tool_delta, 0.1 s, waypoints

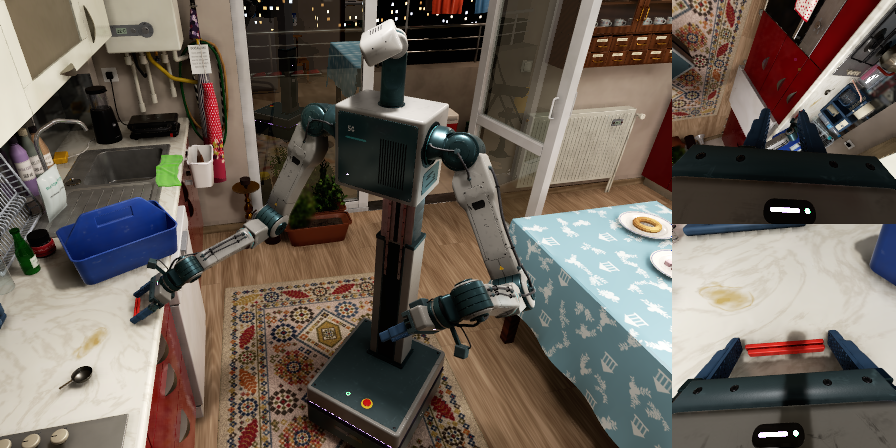R -625 995 1073, -81 53 -23, -27 0 96, 110. L 125 771 736, -74 66 15, -62 -57 -54, 34. Camera 1012, 0 54 84, 100 0 0

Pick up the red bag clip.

R499500499500500500479 L500500500500501500500
